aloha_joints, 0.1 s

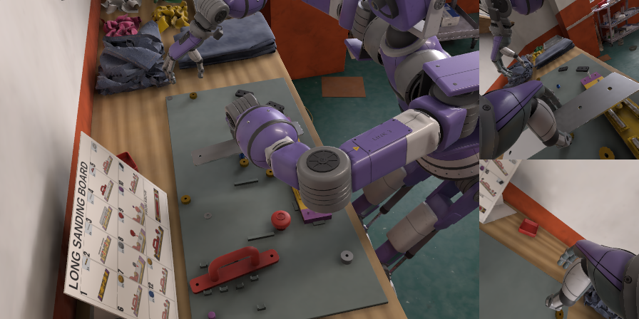R joints 125 71 -95 100 72 -59 34, 571 -351 162, 0 0 -100, 100 0 0, 66, tips 15 6 124, 21 87 125, 4 88 125, -13 88 122. L joints 115 24 -96 100 98 -46 -13, 441 -93 95, -8 -4 -100, -8 100 -4, 52, tips 15 -10 124, 21 -77 125, 4 -78 125, -13 -78 121. Torso joints 398. Base. Camera 587 812 915, -9 -71 -70, -98 19 -7
[2.011, 0.417, -1.667, 1.749, 1.715, -0.804, -0.229, 0.55, 0.015, -0.010, 0.124, 0.021, -0.077, 0.125, 0.004, -0.078, 0.125, -0.013, -0.078, 0.121, 2.186, 1.243, -1.657, 1.747, 1.262, -1.027, 0.593, 0.69, 0.015, 0.006, 0.124, 0.021, 0.087, 0.125, 0.004, 0.088, 0.125, -0.013, 0.088, 0.122, 0.398, 0.000, 0.000, 0.000]

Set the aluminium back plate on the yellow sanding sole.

[2.091, 0.465, -1.746, 1.918, 1.480, -0.723, 0.194, 0.39, 0.015, -0.035, 0.120, 0.021, -0.062, 0.123, 0.004, -0.071, 0.123, -0.012, -0.074, 0.121, 2.192, 1.244, -1.654, 1.749, 1.263, -1.033, 0.593, 0.69, 0.014, 0.007, 0.124, 0.022, 0.087, 0.126, 0.004, 0.088, 0.125, -0.013, 0.088, 0.122, 0.396, 0.000, 0.000, 0.000]
